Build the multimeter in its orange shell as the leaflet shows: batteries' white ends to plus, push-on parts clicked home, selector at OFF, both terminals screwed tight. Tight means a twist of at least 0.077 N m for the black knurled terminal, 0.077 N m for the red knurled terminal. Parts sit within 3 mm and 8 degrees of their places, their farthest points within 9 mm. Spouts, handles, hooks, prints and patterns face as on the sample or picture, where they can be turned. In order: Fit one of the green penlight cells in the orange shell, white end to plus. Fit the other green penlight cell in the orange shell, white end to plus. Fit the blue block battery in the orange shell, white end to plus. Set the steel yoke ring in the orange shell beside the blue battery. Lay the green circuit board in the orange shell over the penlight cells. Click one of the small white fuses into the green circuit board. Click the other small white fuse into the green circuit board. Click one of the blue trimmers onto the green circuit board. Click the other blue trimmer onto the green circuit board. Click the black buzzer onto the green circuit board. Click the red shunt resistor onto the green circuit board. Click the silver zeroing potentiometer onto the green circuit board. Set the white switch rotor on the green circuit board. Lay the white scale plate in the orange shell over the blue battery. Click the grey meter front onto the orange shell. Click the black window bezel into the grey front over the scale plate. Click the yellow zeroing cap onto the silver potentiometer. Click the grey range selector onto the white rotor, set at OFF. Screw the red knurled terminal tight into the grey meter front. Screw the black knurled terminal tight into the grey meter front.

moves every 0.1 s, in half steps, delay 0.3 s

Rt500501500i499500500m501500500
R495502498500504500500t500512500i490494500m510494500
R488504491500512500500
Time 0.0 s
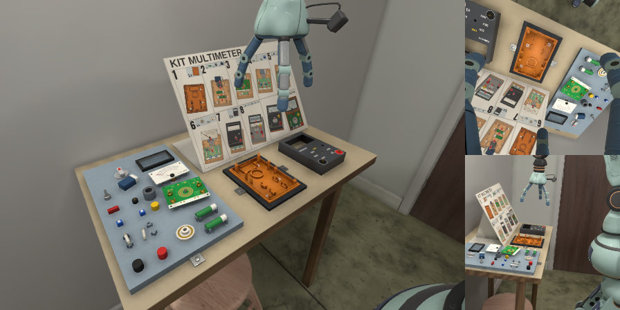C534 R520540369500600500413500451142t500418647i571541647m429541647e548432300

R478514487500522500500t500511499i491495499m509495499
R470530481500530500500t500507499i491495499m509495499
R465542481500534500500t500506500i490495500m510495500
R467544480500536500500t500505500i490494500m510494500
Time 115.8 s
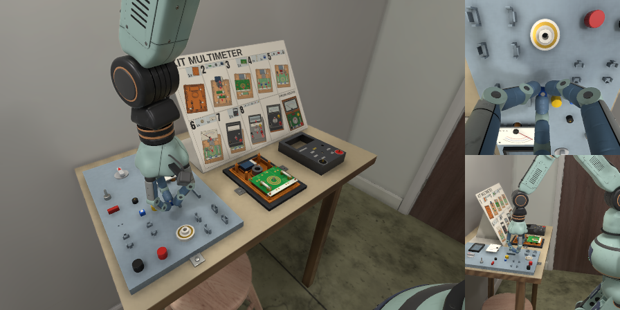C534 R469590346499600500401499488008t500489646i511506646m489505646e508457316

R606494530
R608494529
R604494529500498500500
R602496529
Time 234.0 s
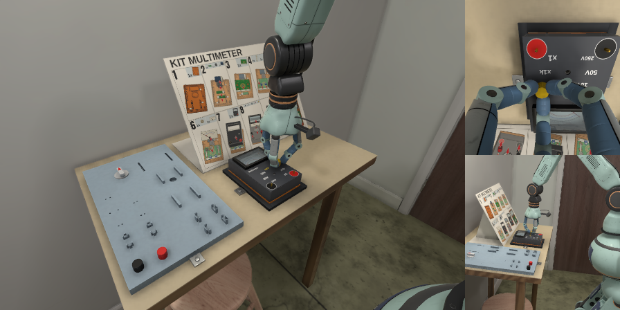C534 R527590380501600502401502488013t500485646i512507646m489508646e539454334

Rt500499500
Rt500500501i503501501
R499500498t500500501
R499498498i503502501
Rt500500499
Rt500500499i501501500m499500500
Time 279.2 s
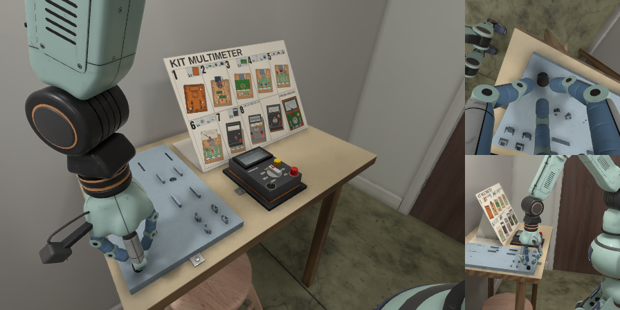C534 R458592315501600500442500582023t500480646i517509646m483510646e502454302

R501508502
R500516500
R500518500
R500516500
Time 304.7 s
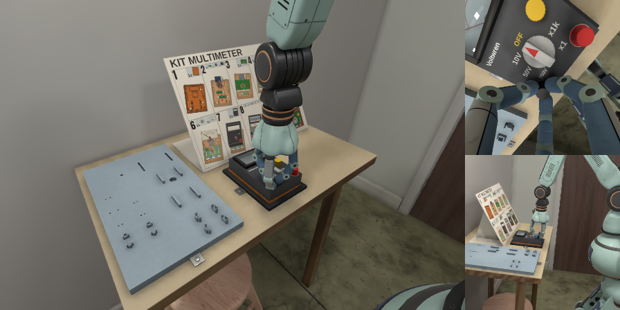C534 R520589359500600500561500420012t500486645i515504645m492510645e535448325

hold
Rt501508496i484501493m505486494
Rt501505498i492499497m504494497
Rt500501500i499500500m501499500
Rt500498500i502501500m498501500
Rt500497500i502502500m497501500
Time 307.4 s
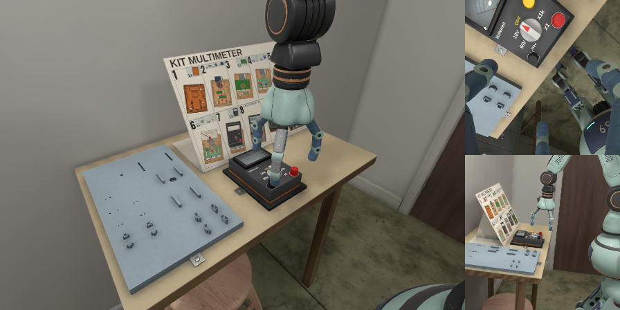C534 R523569353500600501566500425123t500430647i560535647m440534647e544435307

hold
hold
hold
hold
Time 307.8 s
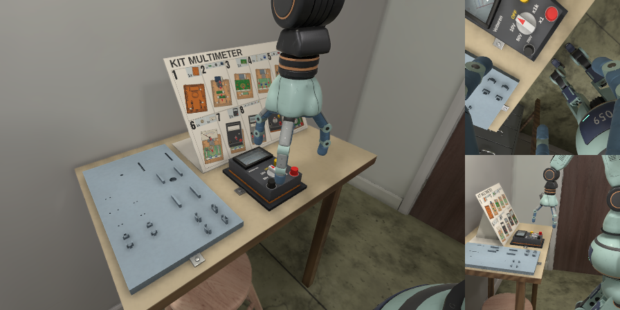C534 R525566350500600500566500425130t500427647i563536647m437537647e546433303

hold
hold
hold
hold
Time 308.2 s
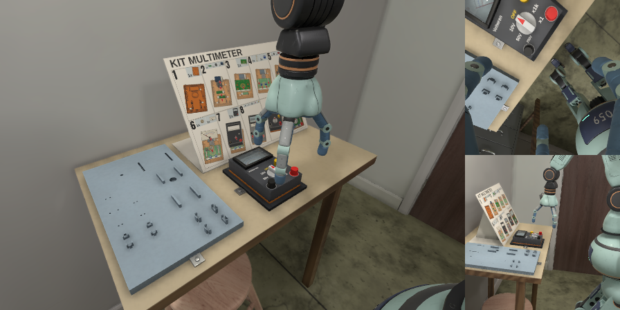C534 R525566350500600500566500425130t500426647i563536647m437537647e546433303

hold
hold
hold
hold
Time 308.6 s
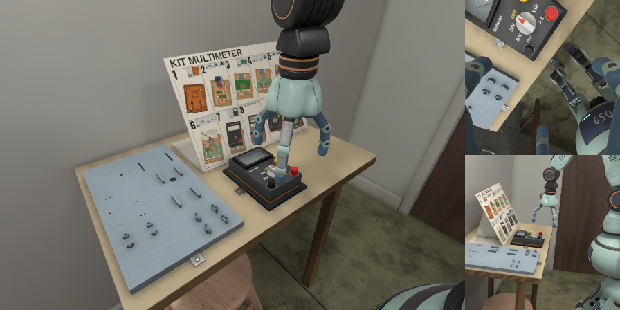C534 R525566350500600500566500425130t500426647i563536647m437537647e546433303

done
